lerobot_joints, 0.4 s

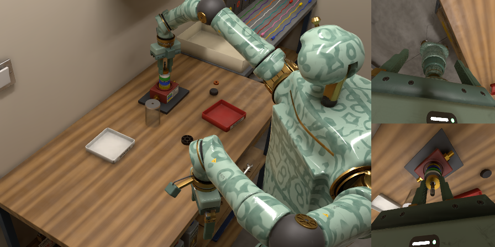R joints -42 137 -46 68 1 63 -16, 340 -692 142, 1 1 -100, -94 -34 -1, 29. L joints 123 31 -106 115 138 -94 108, 399 103 237, 0 0 -100, 0 -100 0, 110. Torso joints 334. Base. Camera 628 762 1118, -20 -74 -64, -97 22 4
{"right_j1.pos": -42.1, "right_j2.pos": 137.3, "right_j3.pos": -46.0, "right_j4.pos": 67.8, "right_j5.pos": 1.2, "right_j6.pos": 62.7, "right_j7.pos": -16.2, "right_grip.pos": 26, "left_j1.pos": 123.4, "left_j2.pos": 30.5, "left_j3.pos": -106.3, "left_j4.pos": 115.5, "left_j5.pos": 138.1, "left_j6.pos": -94.2, "left_j7.pos": 108.0, "left_grip.pos": 100, "t1.pos": 334.2, "forward.pos": 0.0, "left.pos": 0.0, "turn_left.pos": 0.0}

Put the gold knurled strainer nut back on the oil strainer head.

{"right_j1.pos": -43.8, "right_j2.pos": 137.0, "right_j3.pos": -46.0, "right_j4.pos": 65.8, "right_j5.pos": 2.0, "right_j6.pos": 64.0, "right_j7.pos": 33.6, "right_grip.pos": 16, "left_j1.pos": 123.4, "left_j2.pos": 30.1, "left_j3.pos": -106.3, "left_j4.pos": 115.2, "left_j5.pos": 138.1, "left_j6.pos": -94.2, "left_j7.pos": 108.1, "left_grip.pos": 100, "t1.pos": 334.4, "forward.pos": 0.0, "left.pos": 0.0, "turn_left.pos": 0.0}
